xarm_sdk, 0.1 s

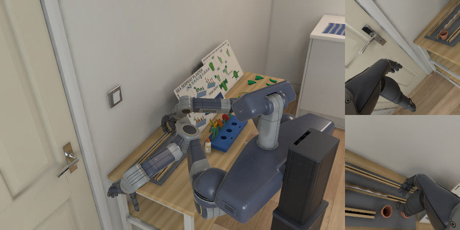R 639 -105 910, 0 0 -100, 100 -1 0, 22, tips 15 28 124, 24 65 125, 7 65 125, -10 41 66, -22 39 59. L 398 340 950, 0 0 -100, -100 0 0, 96, tips 15 12 123, 21 -106 124, 4 -106 125, -13 -107 122, -28 -104 102. Base. Camera -373 765 1891, 63 -55 -55, -69 -72 -5
right.set_servo_cartesian([638.9, -105.2, 909.9, -180.0, 0.2, 89.6])
right.set_gripper_position(196)
right.move_thumb(15.3, 28.2, 124.1)
right.move_index(23.8, 65.5, 125.1)
right.move_middle(6.5, 65.2, 125.3)
right.move_ring(-9.9, 40.5, 65.8)
right.move_little(-21.5, 39.4, 59.2)
left.set_servo_cartesian([397.9, 340.2, 950.4, 179.9, 0.1, -90.0])
left.set_gripper_position(850)
left.move_thumb(15.1, 12.0, 123.1)
left.move_index(21.1, -105.7, 124.2)
left.move_middle(4.0, -106.2, 125.3)
left.move_ring(-12.5, -106.9, 121.6)
left.move_little(-28.1, -104.4, 102.2)
base.move(0.0, 0.0, 0.0)

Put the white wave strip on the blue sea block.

right.set_servo_cartesian([642.7, -63.1, 882.1, -179.9, 0.2, 96.6])
right.set_gripper_position(197)
right.move_thumb(15.4, 28.7, 124.0)
right.move_middle(6.5, 65.3, 125.2)
right.move_ring(-9.9, 40.6, 65.1)
right.move_little(-21.3, 39.4, 59.2)
left.set_servo_cartesian([398.3, 340.3, 950.3, 179.9, 0.1, -90.0])
base.move(-0.1, -0.2, 0.0)
